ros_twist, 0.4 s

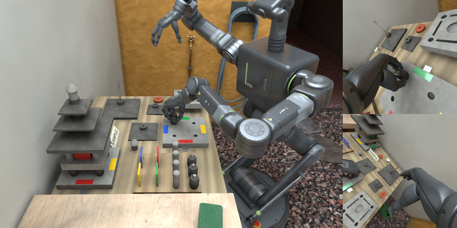R 361 -326 321, -1 0 -100, 99 -15 -1, 96, tips 15 -12 123, 21 106 124, 4 106 125, -13 107 122, -28 104 102. L 428 -127 48, 2 -1 -100, -56 83 -2, 27, tips 15 -27 124, 24 -69 125, 6 -68 125, -10 -43 56, -22 -42 51. Base. Camera 857 695 700, -37 -74 -56, -89 45 0

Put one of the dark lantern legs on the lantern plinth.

right_twist: {linear: {x: 0.000, y: 0.000, z: 0.000}, angular: {x: 0.00, y: 0.00, z: 0.00}}
right_gripper: {position: 0.096}
right_thumb: {thumb_x: 0.000, thumb_y: 0.000, thumb_z: 0.000}
right_index: {index_x: 0.000, index_y: 0.000, index_z: 0.000}
right_middle: {middle_x: 0.000, middle_y: 0.000, middle_z: 0.000}
right_ring: {ring_x: 0.000, ring_y: 0.000, ring_z: 0.000}
right_little: {little_x: 0.000, little_y: 0.000, little_z: 0.000}
left_twist: {linear: {x: 0.001, y: 0.001, z: 0.002}, angular: {x: 0.00, y: 0.00, z: 0.00}}
left_gripper: {position: 0.031}
left_thumb: {thumb_x: -0.002, thumb_y: 0.041, thumb_z: 0.010}
left_index: {index_x: 0.003, index_y: -0.025, index_z: 0.005}
left_middle: {middle_x: 0.000, middle_y: -0.017, middle_z: 0.002}
left_ring: {ring_x: 0.000, ring_y: 0.000, ring_z: 0.000}
left_little: {little_x: 0.000, little_y: 0.000, little_z: 0.000}
cmd_vel: {linear: {x: 0.000, y: 0.000}, angular: {z: 0.000}}
